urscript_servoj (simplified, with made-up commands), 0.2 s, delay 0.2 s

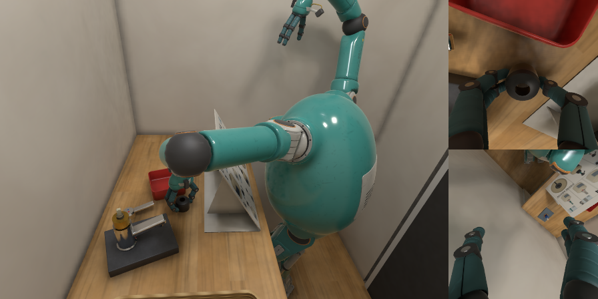R joints -6 147 77 86 -36 115 148, 249 -187 535, 20 0 -98, 0 100 0, 126, tips 0 -75 146, 12 74 147, -12 74 147. L joints 99 106 -116 132 -95 59 -61, 287 394 25, 0 0 -100, -24 -97 0, 44, tips 0 31 145, 12 -30 147, -12 -30 147. Torso joints 480. Base. Camera -230 832 703, 51 -66 -55, -77 -64 5
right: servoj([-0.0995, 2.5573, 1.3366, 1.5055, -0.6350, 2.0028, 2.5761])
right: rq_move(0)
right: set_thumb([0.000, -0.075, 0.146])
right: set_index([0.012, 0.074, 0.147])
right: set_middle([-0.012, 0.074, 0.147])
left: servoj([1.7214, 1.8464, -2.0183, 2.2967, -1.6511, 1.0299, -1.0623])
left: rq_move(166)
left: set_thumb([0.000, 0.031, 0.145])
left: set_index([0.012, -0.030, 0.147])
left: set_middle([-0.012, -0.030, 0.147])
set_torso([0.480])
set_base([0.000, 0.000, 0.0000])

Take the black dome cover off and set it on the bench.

right: servoj([-0.1048, 2.5585, 1.3346, 1.5060, -0.6353, 1.9997, 2.5736])
left: servoj([1.7927, 1.8248, -2.1345, 2.2859, -1.6802, 0.9852, -1.0541])
left: rq_move(156)
left: set_thumb([0.000, 0.034, 0.145])
left: set_index([0.012, -0.033, 0.146])
left: set_middle([-0.012, -0.033, 0.147])
